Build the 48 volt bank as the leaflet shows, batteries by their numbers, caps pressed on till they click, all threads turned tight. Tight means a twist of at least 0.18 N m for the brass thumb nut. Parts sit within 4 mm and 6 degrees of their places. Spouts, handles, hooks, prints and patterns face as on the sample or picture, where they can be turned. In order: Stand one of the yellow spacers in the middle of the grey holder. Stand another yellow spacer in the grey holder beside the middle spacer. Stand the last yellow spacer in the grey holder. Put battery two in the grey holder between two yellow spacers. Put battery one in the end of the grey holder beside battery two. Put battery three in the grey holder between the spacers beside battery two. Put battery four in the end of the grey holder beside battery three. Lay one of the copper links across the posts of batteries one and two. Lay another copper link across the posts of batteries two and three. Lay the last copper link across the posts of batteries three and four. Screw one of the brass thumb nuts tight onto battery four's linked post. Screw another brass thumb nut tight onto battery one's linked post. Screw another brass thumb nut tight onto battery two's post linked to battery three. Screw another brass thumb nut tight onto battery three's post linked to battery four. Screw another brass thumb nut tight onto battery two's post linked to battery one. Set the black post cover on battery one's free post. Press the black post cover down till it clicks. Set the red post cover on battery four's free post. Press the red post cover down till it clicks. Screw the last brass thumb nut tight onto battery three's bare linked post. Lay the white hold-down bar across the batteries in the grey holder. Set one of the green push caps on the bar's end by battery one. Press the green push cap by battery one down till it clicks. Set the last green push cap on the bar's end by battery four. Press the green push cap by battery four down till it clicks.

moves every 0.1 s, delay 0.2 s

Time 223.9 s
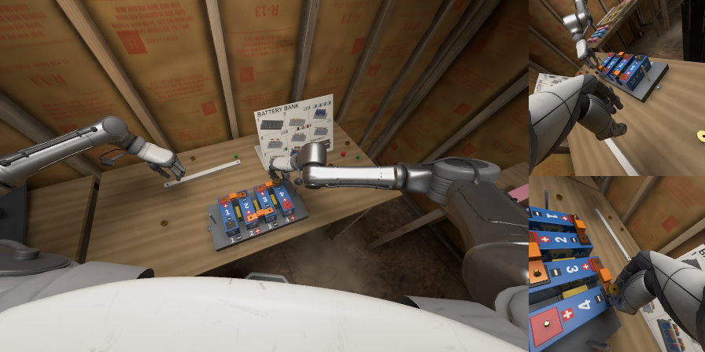C555 R512655352501600499421501561012t517537633i520571635m505559633r489546561e610586300 L407638346500600500400500506028t515472635i526427635m506428635r489457571e349565273 E505555

R498499499501556500500t500523491i496482494m500501501
R498498499501556500500t500516494i496486495m500504502e444538494
R498498499501544499500t500508498i499493498m500502501
R498499500501524499500t500501499i502500500m500500499
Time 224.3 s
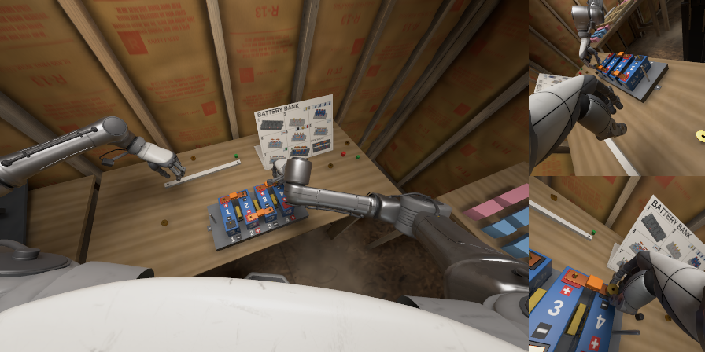C555 R512655352499600499499501600011t516537633i526570636m506558633r489546561e591613290 L407638346500600500400500506028t515472635i526427635m506428635r489457571e350565274 E505555

R499499500501509499500i502501500m500499499
R500498500t500502499i501502500m500500499
Rt500502499i500502500m500501500
Rt500502499i500502500m500502500
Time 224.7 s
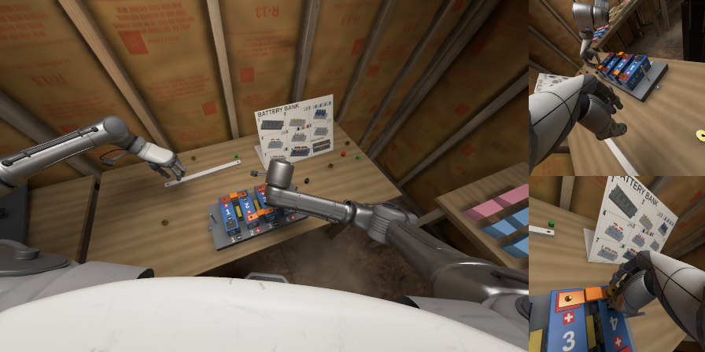C555 R512655352500600500530500595015t516534633i528570636m506559632r489546561e585617289 L407638346500600500400500506028t515472635i526427635m506428635r489457571e350565274 E505555

Rt500498499i500505500m501507501r500500501
R499498500t499497500i499504500m501513502r500498505
Rt499496501i498501500m501515503r500497507
R500494499500495500500i498498500m500512502r500498507
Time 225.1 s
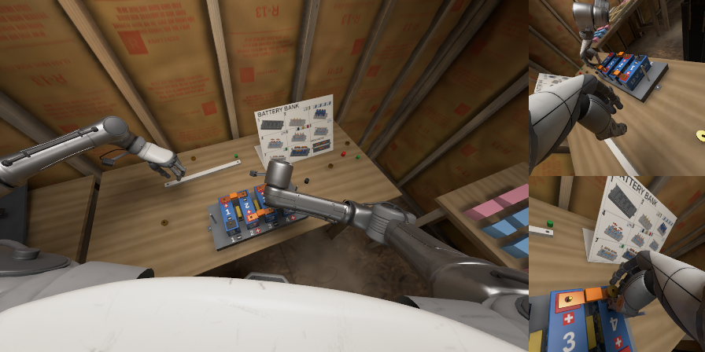C555 R512655352500600500530500595021t516531633i528574635m506563633r489546561e584617289 L407638346500600500400500506028t515472635i526427635m506428635r489457571e350565274 E505555

R501488499500487500500m500504501r500499506
R502487499500472500500m500498500e531479508
R502493499500456500500t500501500m500496500e547468508
R502498499500446501500e551459509
